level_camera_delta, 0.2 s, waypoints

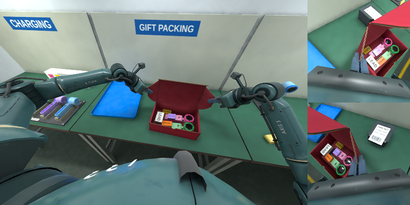R 295 364 380, -36 74 57, 84 0 54, 3. L -22 368 459, 60 74 31, 45 1 -89, 2. Base. Camera 1353, 0 70 71, 100 0 0

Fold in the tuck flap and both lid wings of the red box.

R491503496500519501502 L505500493499482500503 B500500500
